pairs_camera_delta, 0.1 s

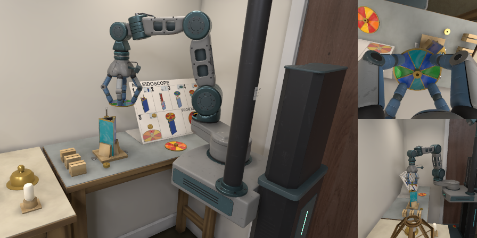R -233 -82 1084, -6 95 32, -100 -4 -7, 72, tips 0 -46 157, 46 0 157, 0 45 157, -45 0 157. Base. Camera 518, 7 -95 -32

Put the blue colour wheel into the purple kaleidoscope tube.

position x=-38 y=-16 z=-24 rotation rx=-0.8 ry=+7.4 rz=+2.9 grip=-15 thumb thumb_x=+0 thumb_y=+16 thumb_z=-5 index index_x=-24 index_y=+0 index_z=-7 middle middle_x=+0 middle_y=-22 middle_z=-7 ring ring_x=+23 ring_y=+0 ring_z=-7 | base forward=+0 left=+0 turn_left=+0.0
